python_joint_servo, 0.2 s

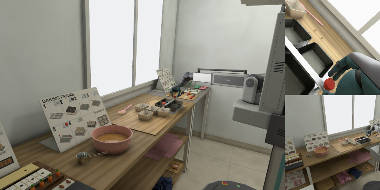R joints 21 84 197 30 -60 -56, 773 -177 95, 0 -1 -100, 90 44 -1, 32, tips 15 24 121, 24 71 123, 7 71 123, -8 31 78, -18 33 69. Torso joints 686. Base. Camera -222 1418 570, 64 -72 -25, -74 -67 4
arm.servo_j([0.360, 1.467, 0.197, 0.518, -1.052, -0.983])
arm.gripper.move(0.032)
arm.move_thumb(0.015, 0.024, 0.121)
arm.move_index(0.024, 0.071, 0.123)
arm.move_middle(0.007, 0.071, 0.123)
arm.move_ring(-0.008, 0.031, 0.078)
arm.move_little(-0.018, 0.033, 0.069)
torso.move(0.686)
base.move(0.000, 0.000, 0.000)

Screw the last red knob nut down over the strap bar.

arm.servo_j([0.391, 1.473, 0.241, 0.640, -1.300, -1.380])
arm.move_thumb(0.016, 0.024, 0.121)
arm.move_index(0.024, 0.072, 0.123)
arm.move_middle(0.007, 0.072, 0.123)
arm.move_little(-0.018, 0.032, 0.071)
